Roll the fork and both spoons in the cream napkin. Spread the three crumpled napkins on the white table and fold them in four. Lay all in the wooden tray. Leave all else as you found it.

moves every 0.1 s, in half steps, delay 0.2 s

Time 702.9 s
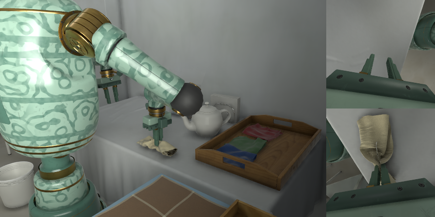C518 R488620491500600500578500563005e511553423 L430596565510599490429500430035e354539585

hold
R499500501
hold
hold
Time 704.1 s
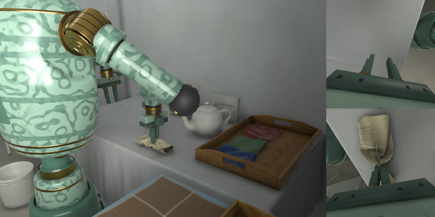C518 R484620497499600500577500564005e510556430 L429596565510599490429500430035e353539585

R474498533501496501500 L492502506
R474498536 L493502507
R473500537503498500500 L493500507
R468500539503498500500 L492500506
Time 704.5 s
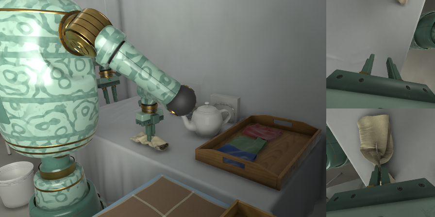C518 R479620503499600500575501566005e508558437 L428596566510599490429500429035e351539585

R468498539501496501500 L490502507500498500500
R470500540 L492502509
R470500540501498501500 L492502509
R470498540501496501500 L493500507
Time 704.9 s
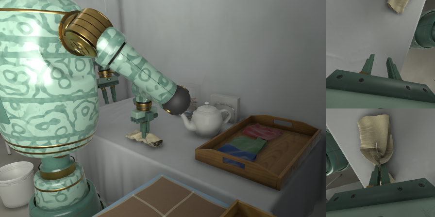C518 R473620511498600501574500567005e504560446 L426597568510599490430500429035e349538585

R470498537 L490500507
R471500536504498501500 L490502507
R472500535504498501500 L490502507500498500500
R472498532 L493502507
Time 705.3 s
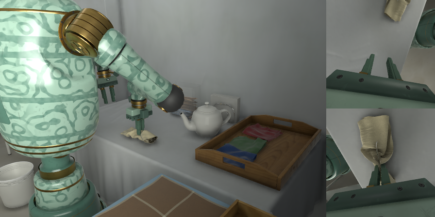C518 R467620520498600501572501569005e500561455 L424597570510599490430500429035e347538585

R475498529501498501500 L493502507
R478500526 L492502506
R482500522 L492500506
R483500517501500501500 L493500504
